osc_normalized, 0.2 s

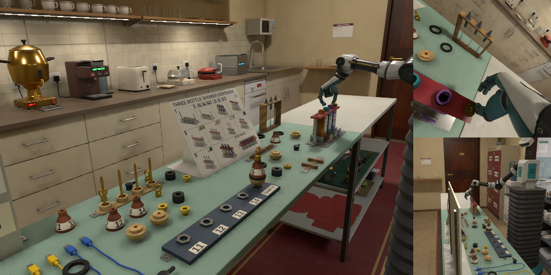R 544 -480 147, -13 1 -99, 99 -7 -13, 29, tips 15 30 123, 24 73 125, 7 74 125, -10 40 66, -22 39 60. Base. Camera 66 1138 459, 60 -75 -29, -79 -62 -3

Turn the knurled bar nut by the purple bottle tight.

[-0.071, 0.061, 0.005, 0.000, 0.000, 0.000, 0.25, -0.009, -0.019, 0.001, 0.000, 0.000, 0.000, 0.000, 0.000, 0.000, 0.000, 0.000, 0.000, 0.000, 0.000, 0.000, 0.000, 0.000, 0.000]
